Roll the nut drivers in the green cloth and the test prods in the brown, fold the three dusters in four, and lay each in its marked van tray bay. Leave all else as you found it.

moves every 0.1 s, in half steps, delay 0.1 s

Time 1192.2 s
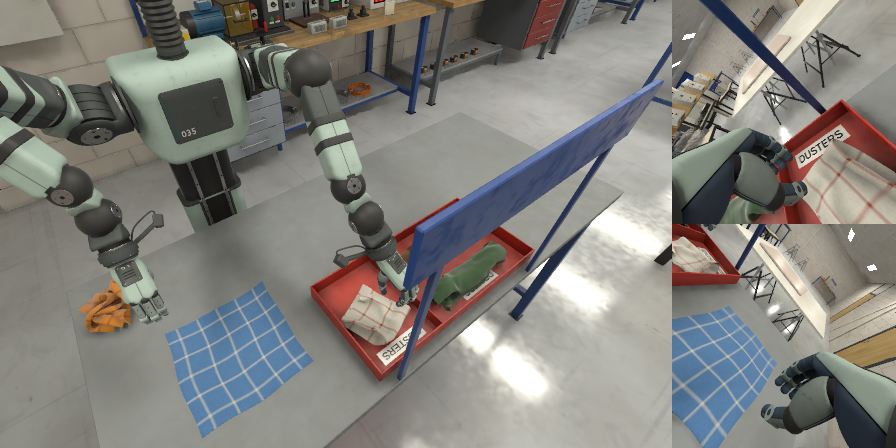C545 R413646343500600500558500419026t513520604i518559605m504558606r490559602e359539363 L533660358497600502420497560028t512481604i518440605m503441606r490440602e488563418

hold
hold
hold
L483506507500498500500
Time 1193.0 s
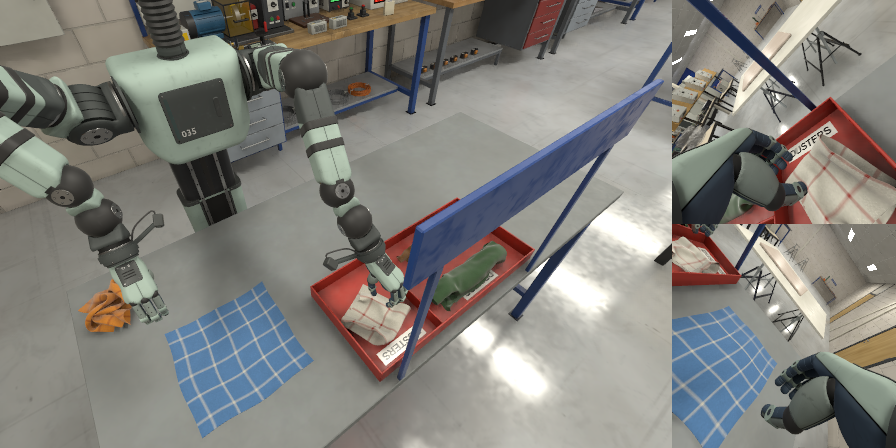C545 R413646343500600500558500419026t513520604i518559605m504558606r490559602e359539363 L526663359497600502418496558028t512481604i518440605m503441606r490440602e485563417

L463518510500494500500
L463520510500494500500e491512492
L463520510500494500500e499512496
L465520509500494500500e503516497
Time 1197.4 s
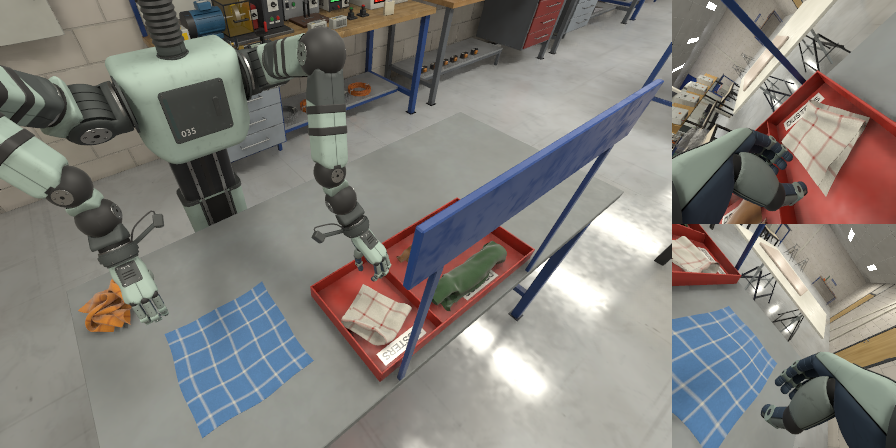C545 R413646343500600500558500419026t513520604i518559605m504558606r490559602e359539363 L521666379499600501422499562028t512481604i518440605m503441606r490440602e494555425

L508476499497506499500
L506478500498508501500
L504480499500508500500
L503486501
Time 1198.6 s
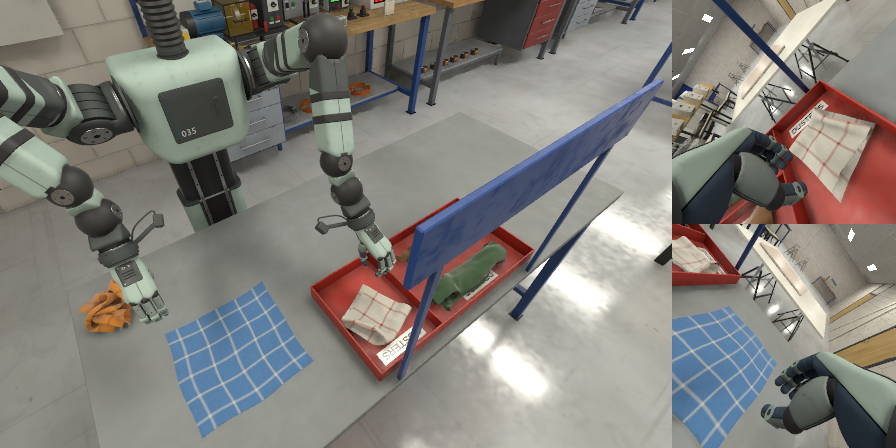C545 R413646343500600500558500419026t513520604i518559605m504558606r490559602e359539363 L523661378500600500426500567028t512481604i518440605m503441606r490440602e495552428

hold
R503508497t500496500i500503500m500503500r500503500 L482498495499502498500t500503500i500497500m500497500r500497500
R505516490i500504500m500504500r500504500 L461496490499504498500
R504520486t500496500 L453496486500506500500
R506520485 L453498486500506500500
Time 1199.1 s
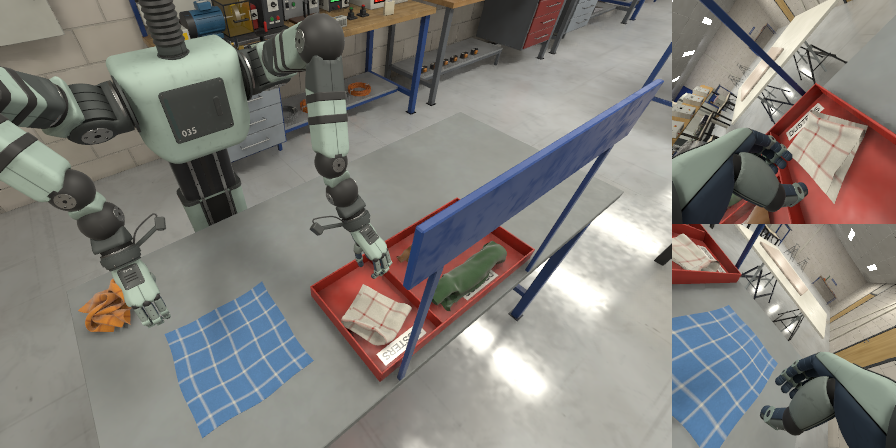C545 R414648341500600500558500419032t513517604i518562605m504561606r490562602e361541361 L518661376500600500427500568032t512483604i518438605m503438606r490437602e491551426

R506520487 L451498486500506500500
R507518489 L455496490500504500500
R507518489 L456496489500504500500
R507518489 L456498489500506500500
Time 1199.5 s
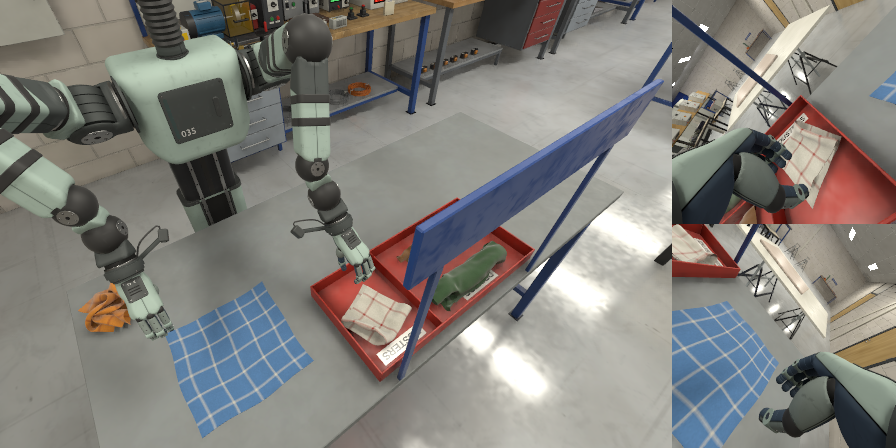C545 R415653338500600500558500418034t513516604i518563605m504562606r490563602e362544359 L509660373501600500430500571034t512484604i518437605m503438606r490437602e487551424

R506518487 L454498488500506500500
R506520487500502500500 L454498488498506501500
R506520487 L454496488500506500500
R506518487 L454498488500506500500
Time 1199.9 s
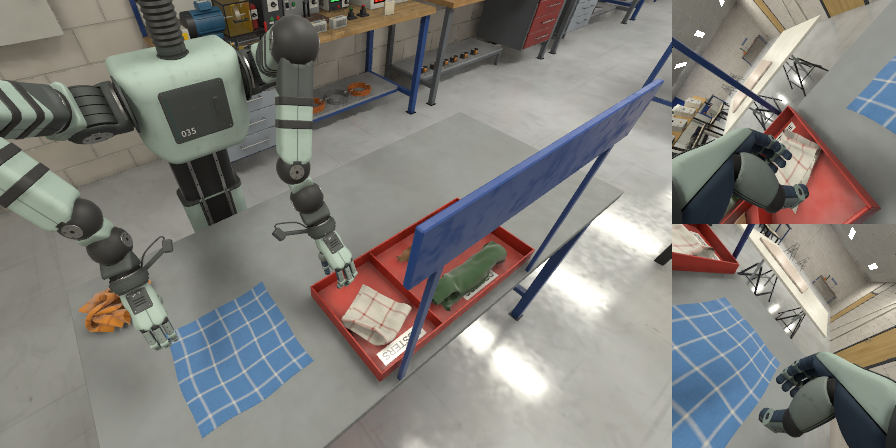C545 R416657335500600500558500418034t513516604i518563605m504562606r490563602e365548356 L499660370501600500433501574034t512484604i518437605m503438606r490437602e481550421

R507518489 L455506485e487516487
R505516490 L453514484500504500500e502526487
R505516490 L453518484501504502500e504532486
R506518492 L453518484501504502500e504534486
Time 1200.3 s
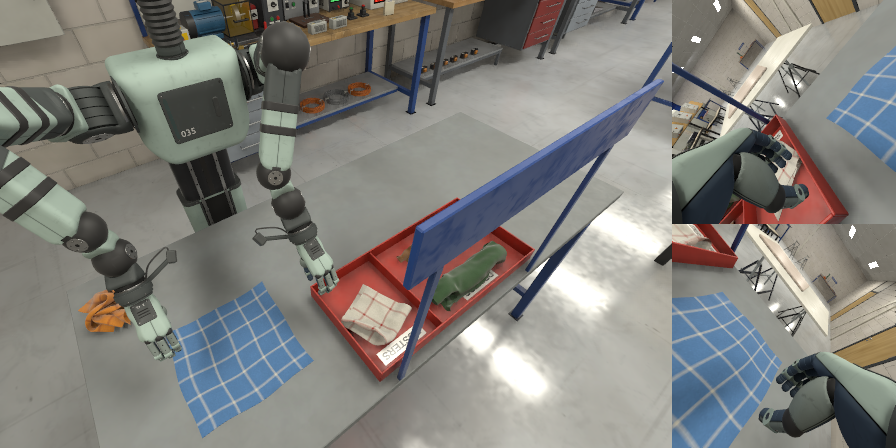C545 R418662332500600500557500418034t513516604i518563605m504562606r490563602e368553353 L487662365501600500436500577034t512484604i518437605m503438606r490437602e478555418

R506518492 L453518484500506500500e499536485
R503516491 L453516484e497536484
R503516491 L451518484500504500500e495538485
R503518491 L452518482498506501500e495542485
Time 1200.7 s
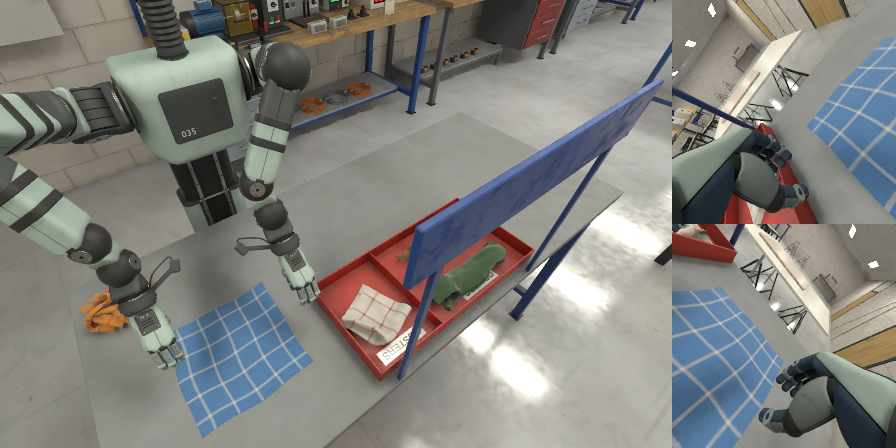C545 R419666329500600500557500418034t513516604i518563605m504562606r490563602e369557352 L477666361500600500438500579034t512484604i518437605m503438606r490437602e478562414

R505518490 L453518484e494540487
R505516490 L453516484500504500500e489540487
R505516490 L453518484500506500500e489544487
R506514492 L457516484e490544489
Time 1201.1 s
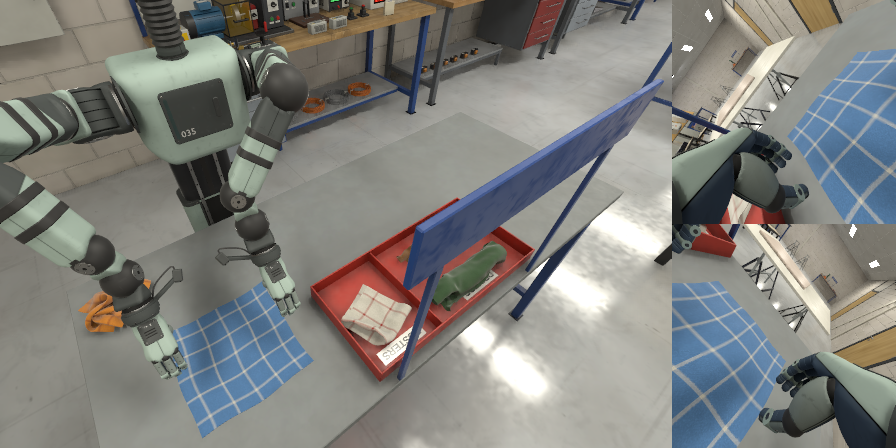C545 R420670326500600500557500418034t513516604i518563605m504562606r490563602e371560350 L467670357500600500441500581034t512484604i518437605m503438606r490437602e476571412

R503510497 L472510492500502500500
hold
hold
hold
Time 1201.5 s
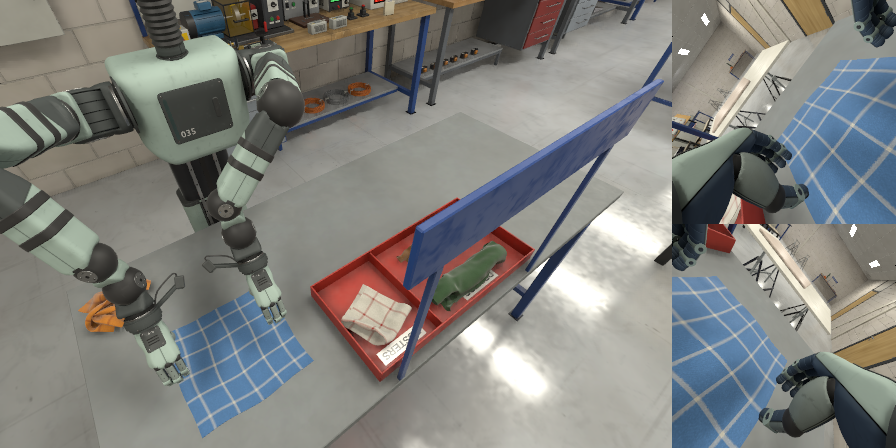C545 R420672325500600500557500418034t513516604i518563605m504562606r490563602e372562350 L462672354500600501443500582034t512484604i518437605m503438606r490437602e474574411

hold
hold
R501510502 L503510501501500502500
R503520503 L504520501e510530497
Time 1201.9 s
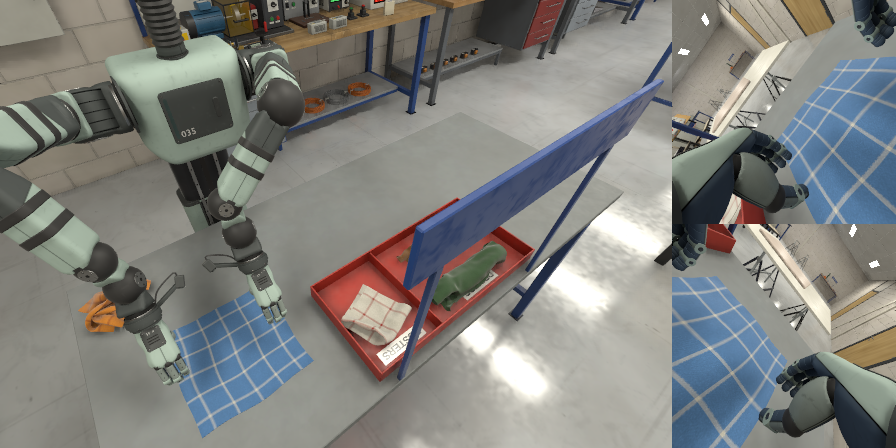C545 R420672325500600500557500418034t513516604i518563605m504562606r490563602e372562350 L462672355500600500443500582034t512484604i518437605m503438606r490437602e474574411

R503524503499500503500 L504526501e513532502
R504522501 L506526500e508534498
R503524503 L506524500
R501524504 L503524501
